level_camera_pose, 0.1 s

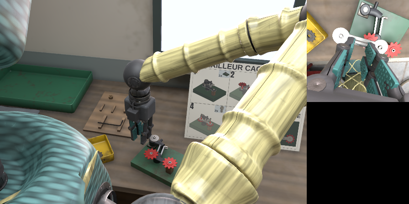R -45 741 769, 0 100 1, 86 1 -51, 23. Camera 897, -1 62 78, 100 1 0
R489685442500600501586501449023

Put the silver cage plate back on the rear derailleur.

R494688433500600500584500446000
